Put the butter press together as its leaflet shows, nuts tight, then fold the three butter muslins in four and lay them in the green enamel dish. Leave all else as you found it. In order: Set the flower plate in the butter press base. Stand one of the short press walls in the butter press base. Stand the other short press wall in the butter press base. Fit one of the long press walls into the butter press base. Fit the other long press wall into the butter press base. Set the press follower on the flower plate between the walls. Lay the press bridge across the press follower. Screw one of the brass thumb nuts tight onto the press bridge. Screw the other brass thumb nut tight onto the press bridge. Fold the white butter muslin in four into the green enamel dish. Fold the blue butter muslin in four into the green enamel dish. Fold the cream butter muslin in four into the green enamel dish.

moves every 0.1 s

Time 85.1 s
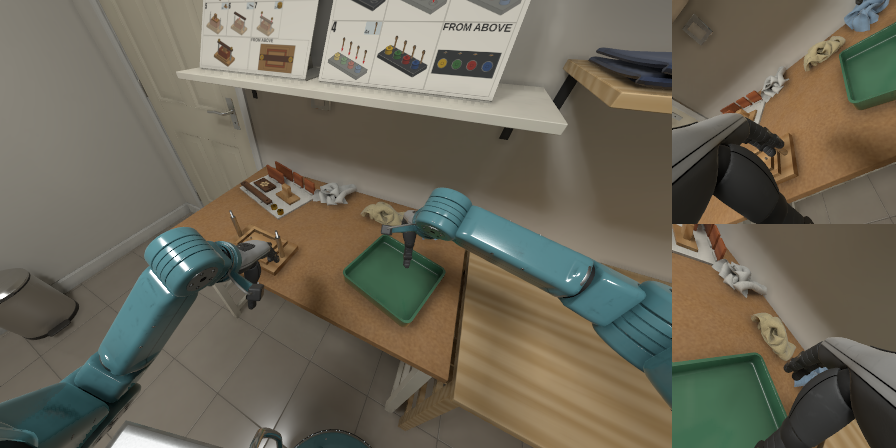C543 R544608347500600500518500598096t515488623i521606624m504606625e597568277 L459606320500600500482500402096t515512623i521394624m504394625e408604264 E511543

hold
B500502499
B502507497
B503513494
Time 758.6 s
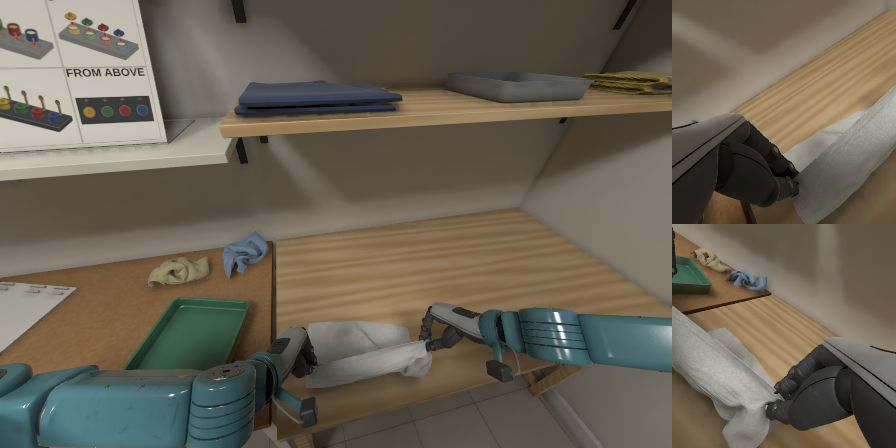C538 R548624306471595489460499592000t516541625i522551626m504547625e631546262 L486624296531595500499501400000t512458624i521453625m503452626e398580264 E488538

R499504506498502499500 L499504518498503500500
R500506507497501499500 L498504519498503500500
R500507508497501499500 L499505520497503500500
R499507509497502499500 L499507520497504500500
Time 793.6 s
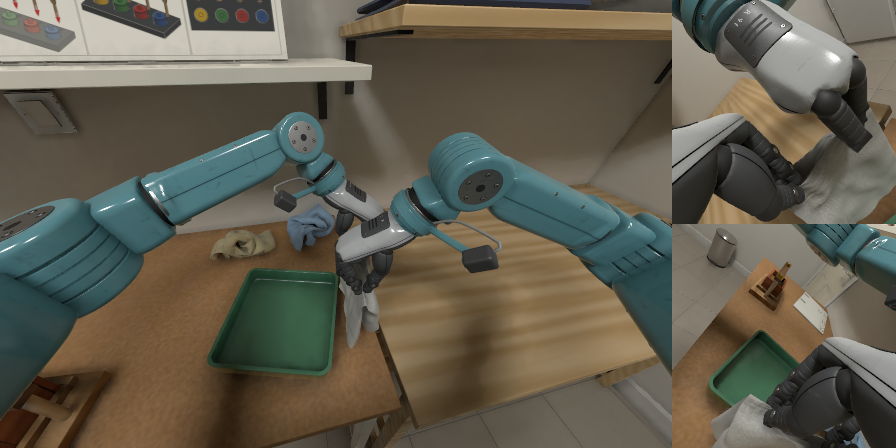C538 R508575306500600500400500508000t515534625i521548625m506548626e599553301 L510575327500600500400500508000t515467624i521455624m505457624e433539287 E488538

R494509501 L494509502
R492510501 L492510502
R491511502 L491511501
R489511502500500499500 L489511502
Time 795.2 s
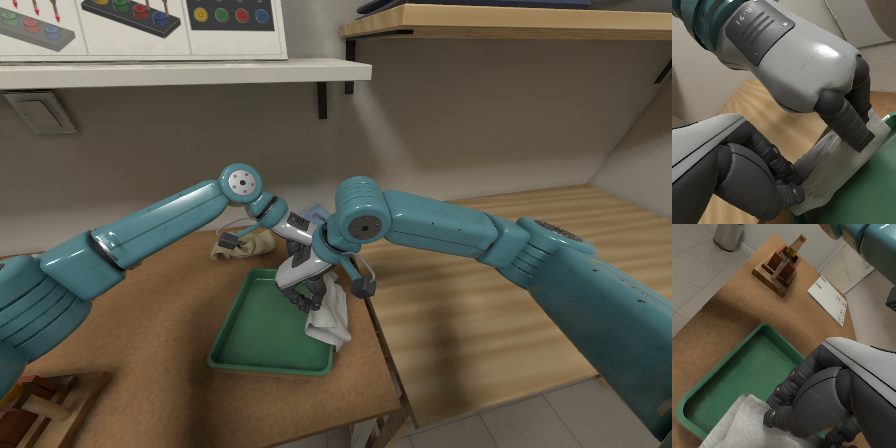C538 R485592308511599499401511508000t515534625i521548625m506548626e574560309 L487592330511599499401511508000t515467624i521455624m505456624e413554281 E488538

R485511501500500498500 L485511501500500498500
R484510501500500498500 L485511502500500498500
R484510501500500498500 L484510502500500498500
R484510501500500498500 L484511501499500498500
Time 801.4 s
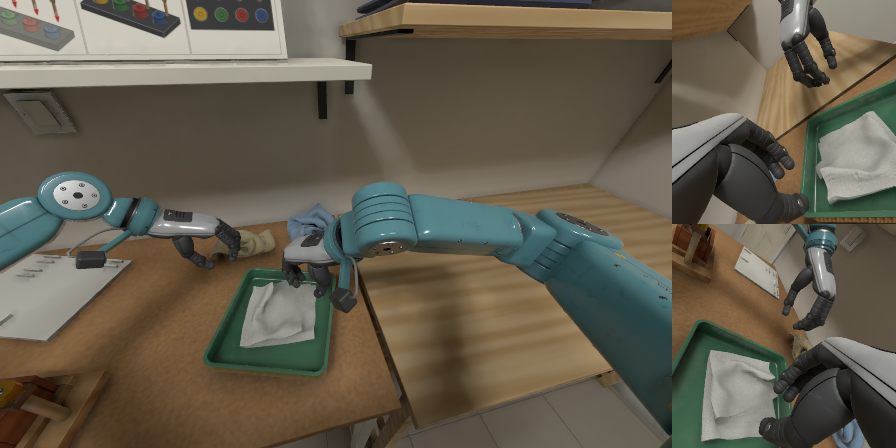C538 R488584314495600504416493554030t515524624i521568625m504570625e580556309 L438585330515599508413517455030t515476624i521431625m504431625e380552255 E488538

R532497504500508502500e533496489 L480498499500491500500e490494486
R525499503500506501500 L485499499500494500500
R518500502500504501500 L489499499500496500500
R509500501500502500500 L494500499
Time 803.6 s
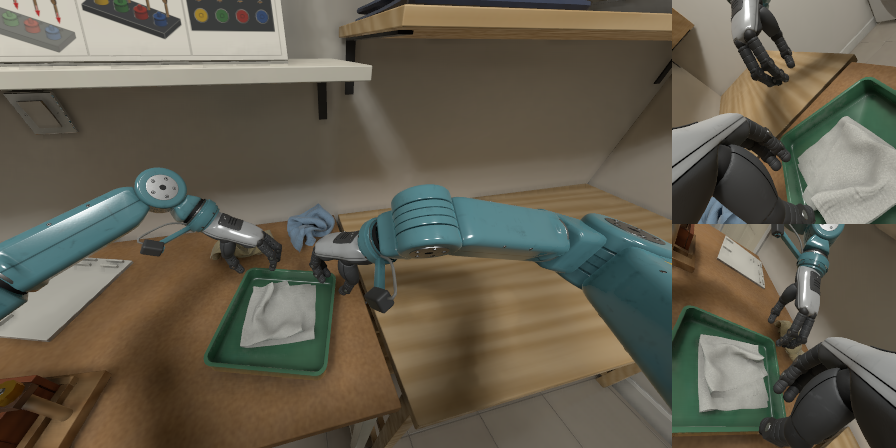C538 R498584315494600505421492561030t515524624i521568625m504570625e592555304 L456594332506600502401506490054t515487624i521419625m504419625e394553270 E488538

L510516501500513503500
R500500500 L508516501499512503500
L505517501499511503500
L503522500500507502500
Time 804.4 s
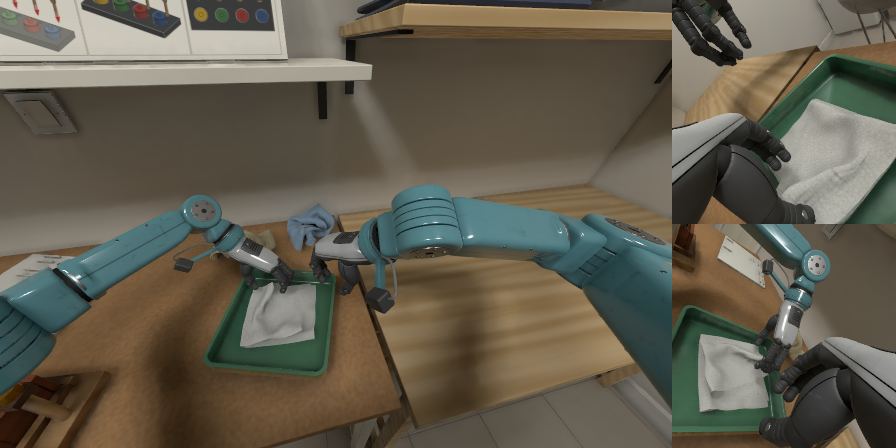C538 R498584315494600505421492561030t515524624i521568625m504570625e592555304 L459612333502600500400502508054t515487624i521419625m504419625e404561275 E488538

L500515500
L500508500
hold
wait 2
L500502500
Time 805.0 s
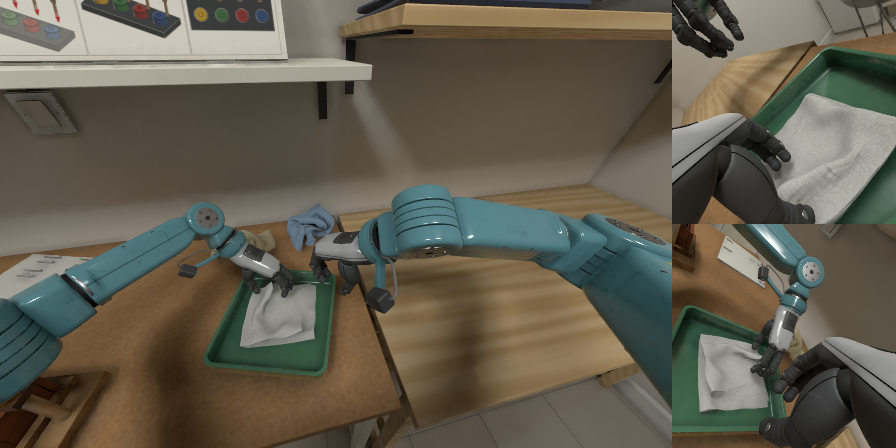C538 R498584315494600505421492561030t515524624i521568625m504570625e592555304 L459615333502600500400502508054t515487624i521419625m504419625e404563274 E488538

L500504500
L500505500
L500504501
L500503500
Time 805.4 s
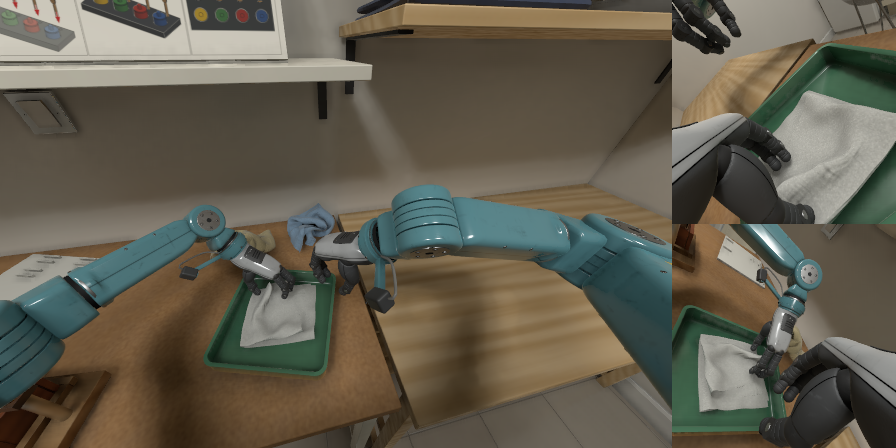C538 R498584315494600505421492561030t515524624i521568625m504570625e592555304 L459617333502600500400502508054t515487624i521419625m504419625e405564274 E488538

L500501500
hold
hold
hold
L500501500
Lt500501500
hold
L500502500
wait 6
L500502500
hold
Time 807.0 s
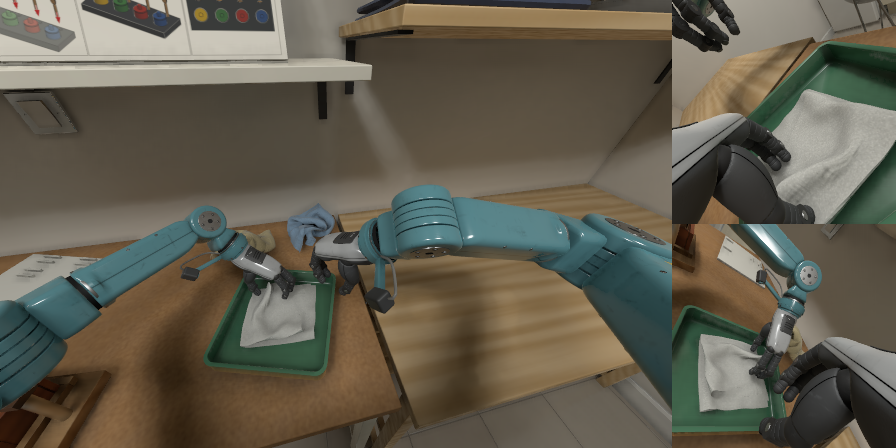C538 R498584315494600505421492561030t515524624i521568625m504570625e592555304 L459617333502600500400502508054t515488624i521419625m504419625e405564274 E488538

Lt499501501
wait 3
Lt501499500
Li500501500m500501500
L500501499500501500500t501503500i500497501m500496501
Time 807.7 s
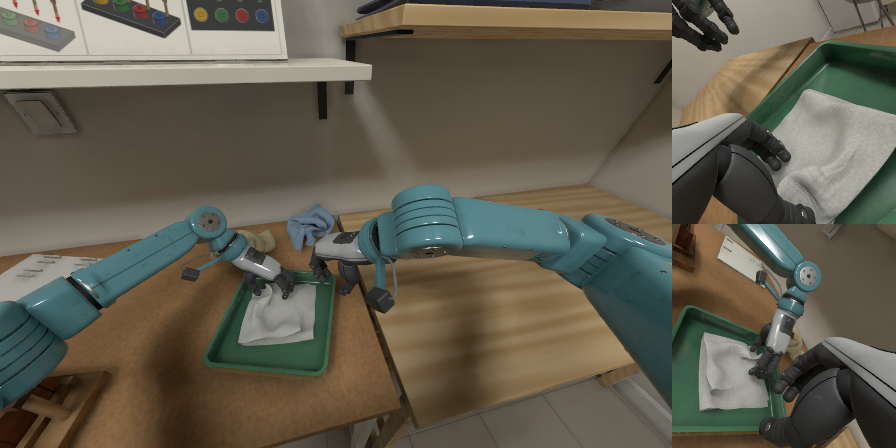C538 R498584315494600505421492561030t515524624i521568625m504570625e592555304 L459618333502600500400502508054t515488625i521419625m504419625e405564274 E488538

L502501499500502499500t500514500i500487501m500485501
L503501499499502499500t501521499i500479500m500477500
L503501499500502500500t501521497i500480498m500480499
L503500499500502500500t501516496
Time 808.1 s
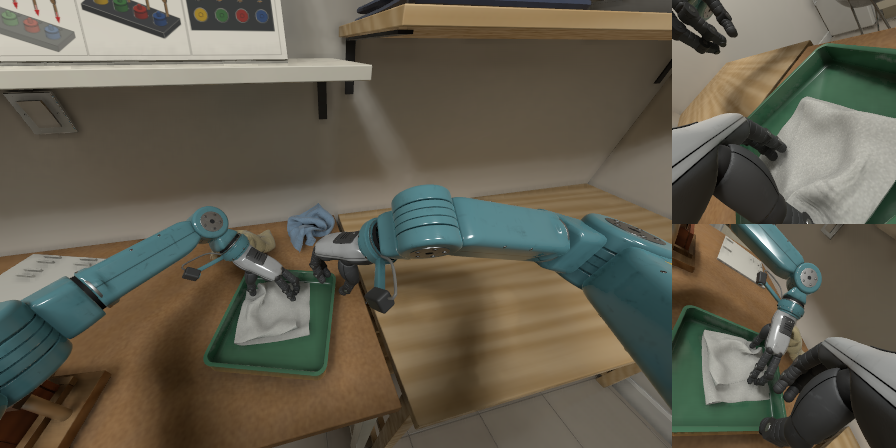C538 R498584315494600505421492561030t515524624i521568625m504570625e592555304 L460618332502600500401502510094t515507624i521398626m504398626e406565275 E488538

L504500499500502500500t500511496
L504500499t500505499
L503500499500502500500t500499501
L503500499t500496502
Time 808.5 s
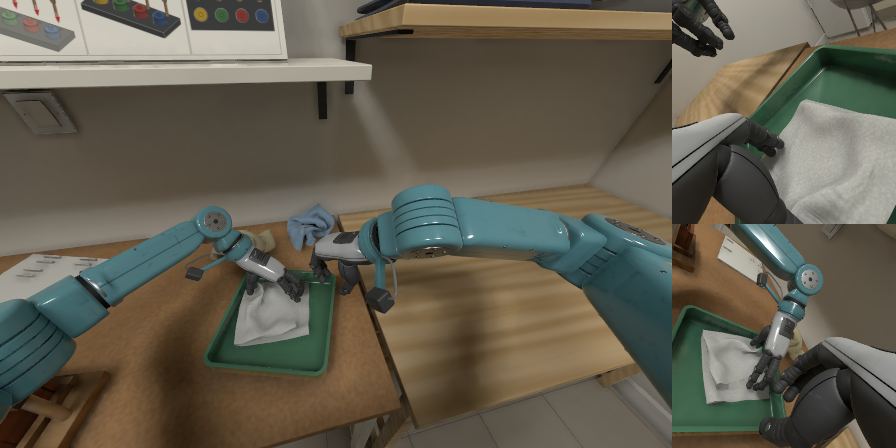C538 R498584315494600505421492561030t515524624i521568625m504570625e592555304 L462618332502600500401502513096t515516622i521395624m504394625e407565275 E488538

L503500499500502500500
L503500499500502500500
L503500499500502500500
L503500499
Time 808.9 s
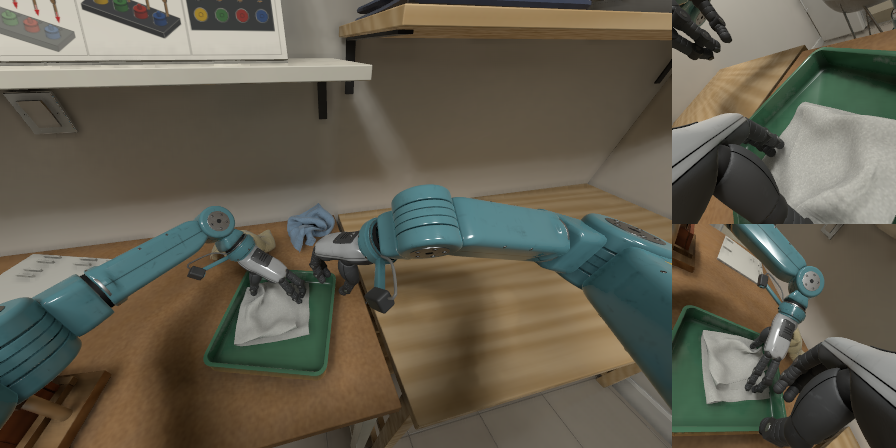C538 R498584315494600505421492561030t515524624i521568625m504570625e592555304 L463618331502600499401503516096t515512623i521395624m504394625e408565276 E488538

L503501499500502500500
L503502498500502500500
L504502498500502500500
L503501498500502500500
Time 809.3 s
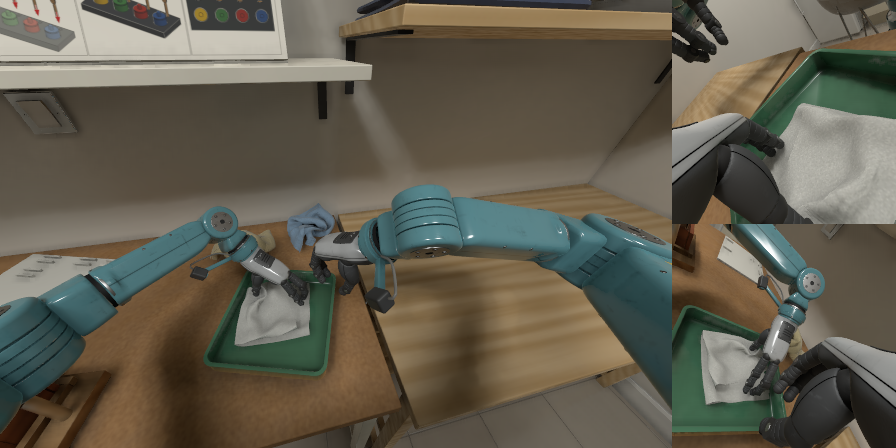C538 R498584315494600505421492561030t515524624i521568625m504570625e592555304 L464618331502600499402502519096t515513623i521395624m504394625e409565276 E488538

L503501499
L502502499500501500500
hold
hold
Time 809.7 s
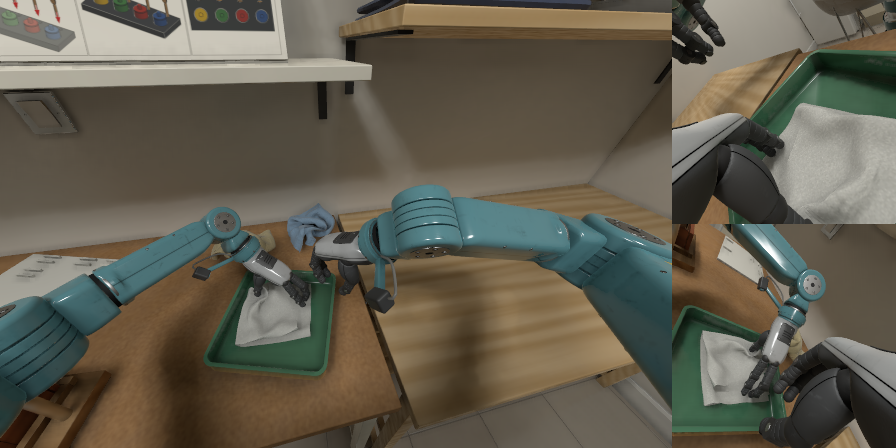C538 R498584315494600505421492561030t515524624i521568625m504570625e592555304 L465619330502600500402502520096t515514623i521395624m504394625e410565276 E488538

Lt500498501
hold
hold
hold
Lt500497501
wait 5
L500497500
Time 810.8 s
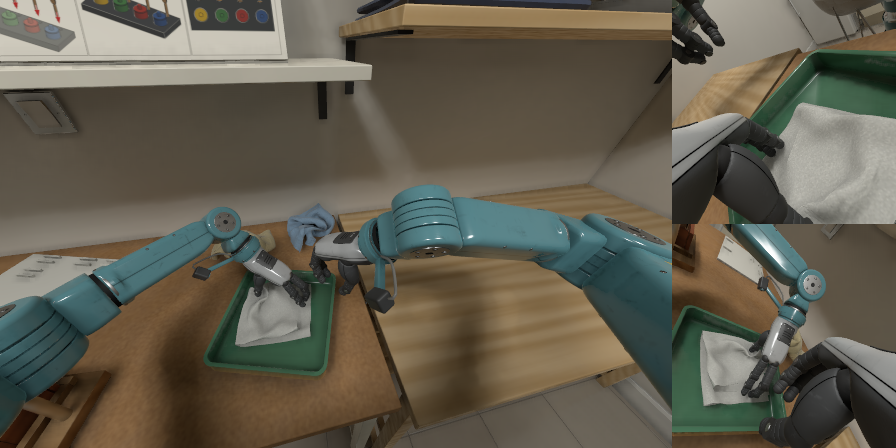C538 R498584315494600505421492561030t515524624i521568625m504570625e592555304 L465619330502600500402502520096t515512623i521395624m504394625e410565277 E488538

L500494500
L500492500
L499491500t500501500
L499491500
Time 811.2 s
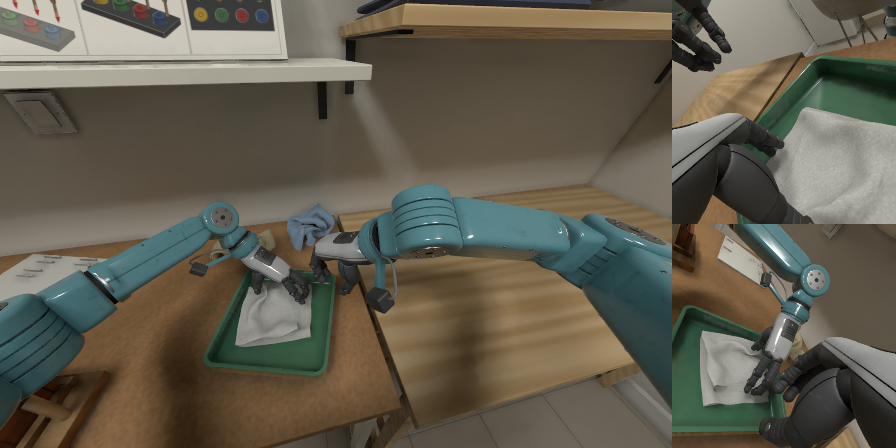C538 R498584315494600505421492561030t515524624i521568625m504570625e592555304 L465615330502600499402502520096t515511623i521395624m504394625e409564277 E488538

L500492500
L500495500
L500498501
hold
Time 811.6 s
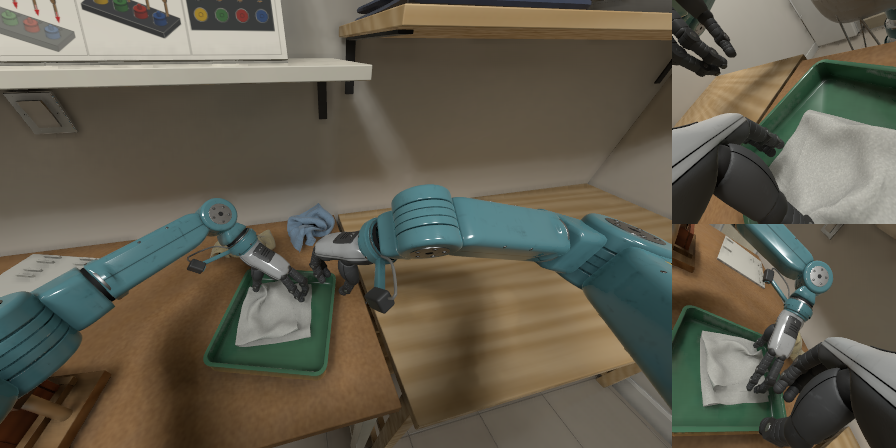C538 R498584315494600505421492561030t515524624i521568625m504570625e592555304 L465613330502600499402502520096t515512623i521395624m504394625e408563277 E488538

L501500500
Lt500496501i500503501m500503500
L499500500t500490501i500508501m500509500
L498500500500499500500t500487501i500512501m500512500
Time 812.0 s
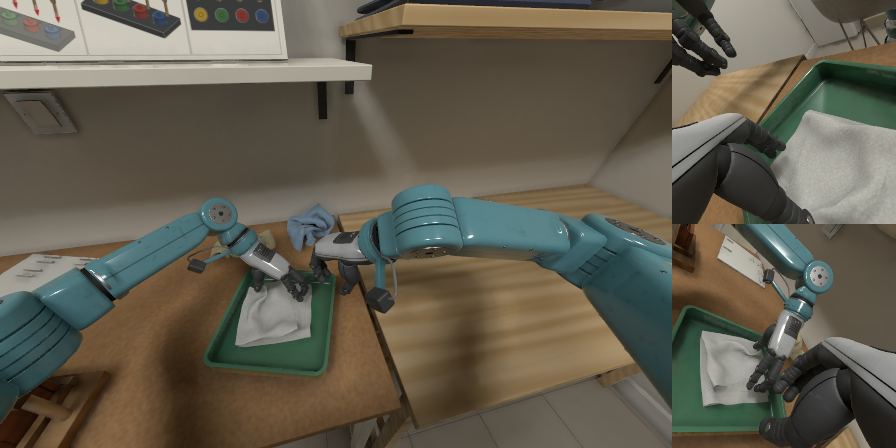C538 R498584315494600505421492561030t515524624i521568625m504570625e592555304 L465613330502600499402502520091t515507624i521401626m504400625e409563277 E488538

L497500501500498500500t500488501m500512500
L496500501500498501500i500505498m500512500
L495500501500498501500i500506499m500512500
L495499501500497501500t500499498i500510500m500505500
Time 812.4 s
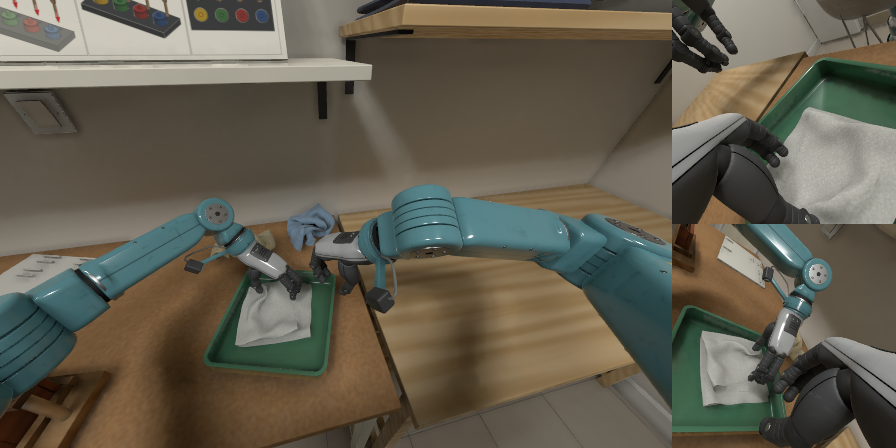C538 R498584315494600505421492561030t515524624i521568625m504570625e592555304 L463613331501600500401501517068t515496625i521411625m504415625e407563276 E488538

L495499502500497501500t500494499i500505500m500505500
L495500502500498501500t500492499i500504500
L495500501500498501500t500499500m500502500
L494500501500497501500t500490499i500510499m500506499
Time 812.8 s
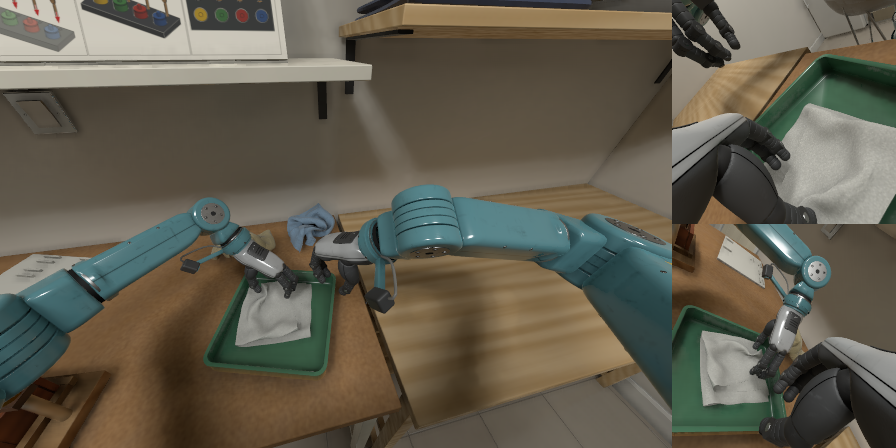C538 R498584315494600505421492561030t515524624i521568625m504570625e592555304 L461613331500600500401500513058t515491624i521417626m504418625e406562275 E488538

L495500501500497501500t500499500i500501500m500501500
L495500501500498501500t500488499i500506500m500504500
L495500502501498501500t500502500i500497500m500498500
L495499502501498501500m500498500
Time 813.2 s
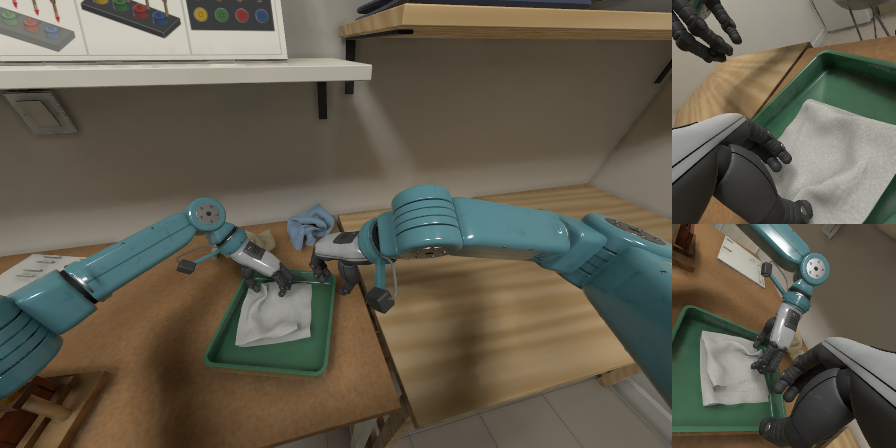C538 R498584315494600505421492561030t515524624i521568625m504570625e592555304 L459613332498600500400498510048t515484624i521421625m504420625e405562275 E488538

L497499501500498501500
L498500500
hold
hold
hold
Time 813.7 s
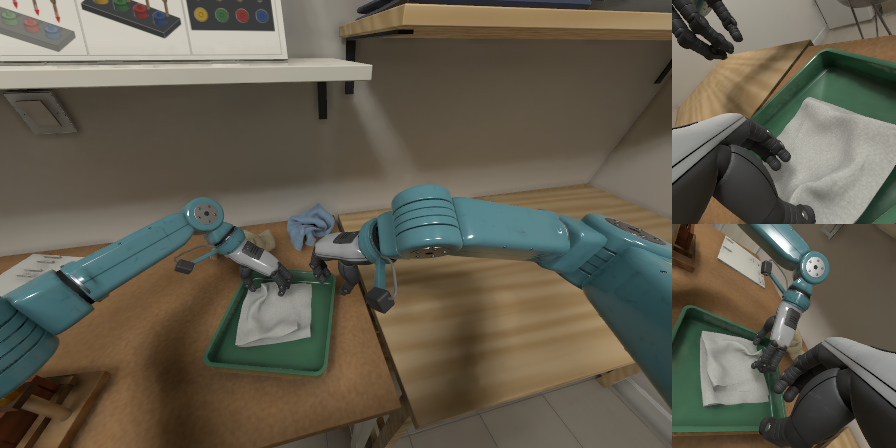C538 R498584315494600505421492561030t515524624i521568625m504570625e592555304 L458613332498600500400498508054t515488624i521419625m504419625e404562274 E488538

L500502500500499501500
L500504500500499503500
L499506500501500504500
L500506500501500504500
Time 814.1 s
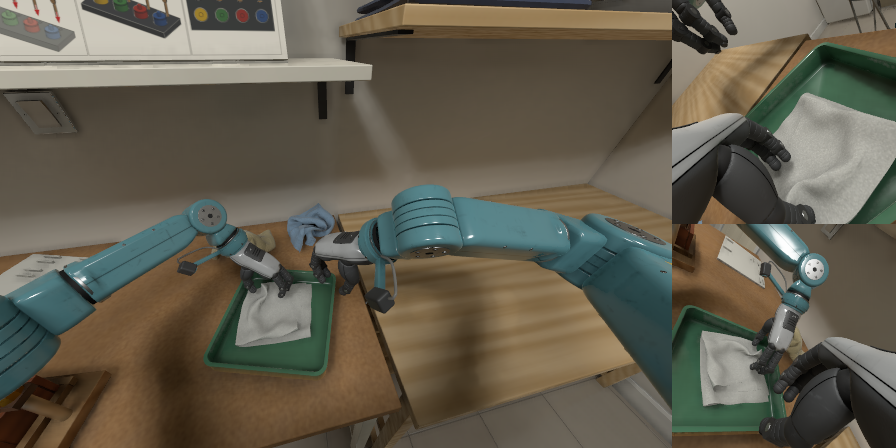C538 R498584315494600505421492561030t515524624i521568625m504570625e592555304 L457615332493600501401493507054t515488624i521419625m504419625e404562275 E488538

L500506500500500504500
L500505500500500503500
L499502500500500502500
hold
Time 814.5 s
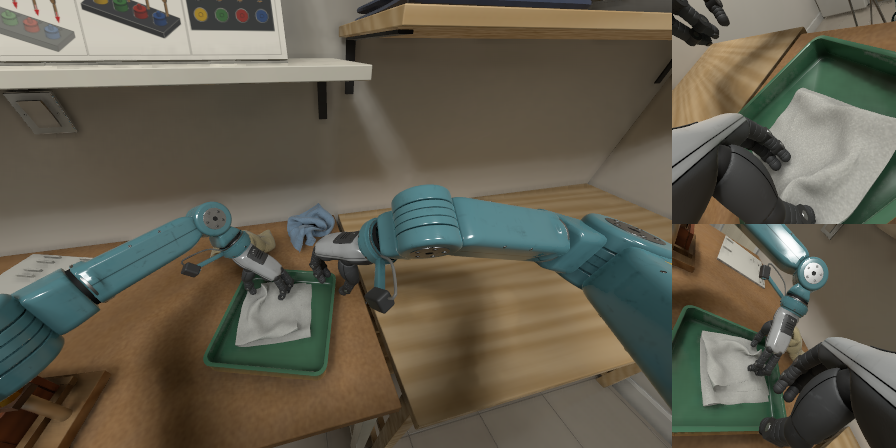C538 R498584315494600505421492561030t515524624i521568625m504570625e592555304 L457616332490599501401490507054t515488624i521419625m504419625e405562275 E488538

L500500500
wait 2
L500501500
L500502500
L499503500
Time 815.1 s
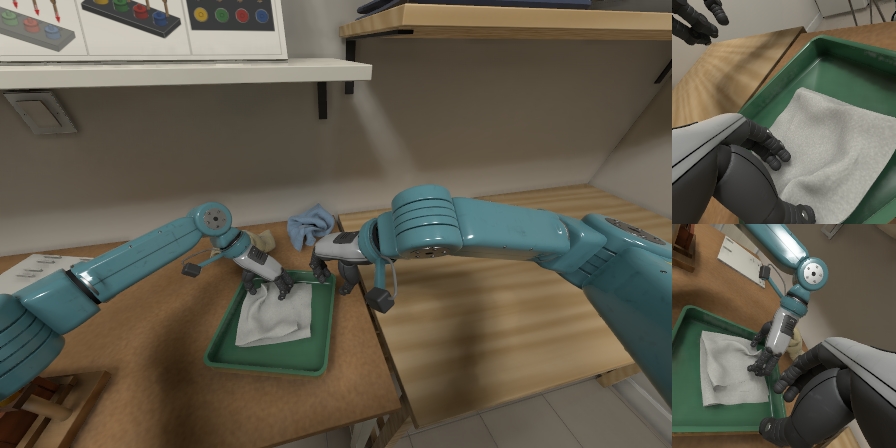C538 R498584315494600505421492561030t515524624i521568625m504570625e592555304 L457617332490599501401489507054t515488624i521419625m504419625e405562275 E488538

hold
hold
L500501500
L500502500
L500502500
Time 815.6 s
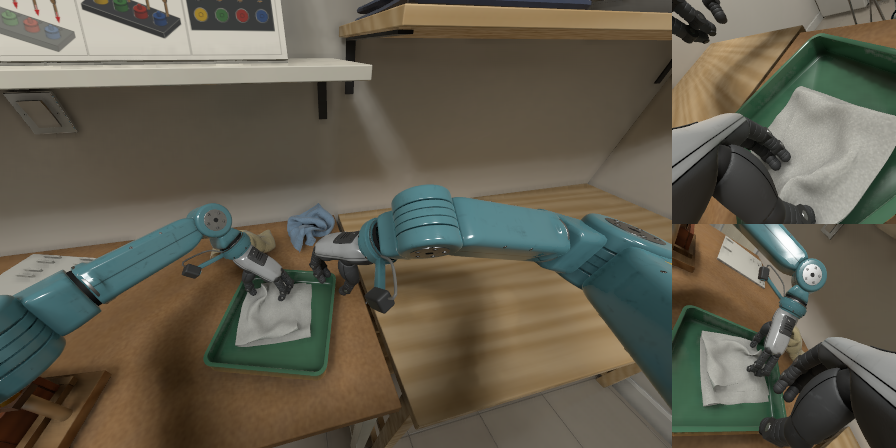C538 R498584315494600505421492561030t515524624i521568625m504570625e592555304 L457617332490599501401490507054t515488624i521419625m504419625e405562275 E488538

L500502500
hold
L499503500m501500501
hold
Li500499501
hold
Lm500499501
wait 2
L500502499
hold
Li500499499
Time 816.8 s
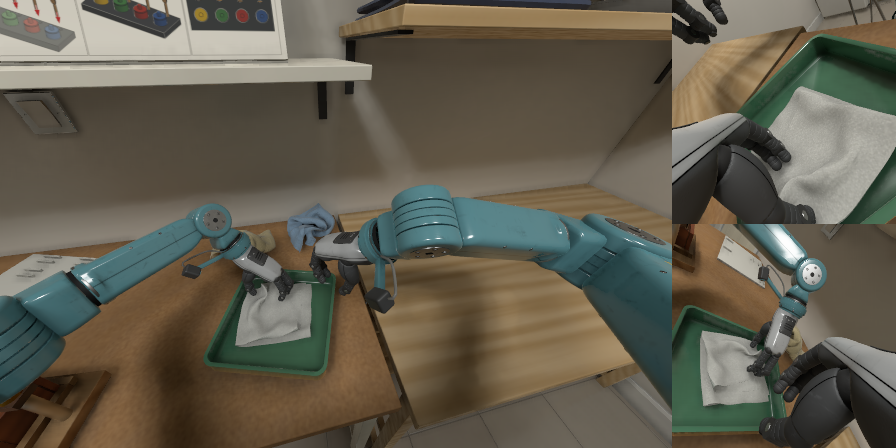C538 R498584315494600505421492561030t515524624i521568625m504570625e592555304 L457617332490600501401490507054t515488624i521419626m504419626e405563275 E488538

hold
Lm499499500
hold
L500503499
L502503499m500498500
L503502499
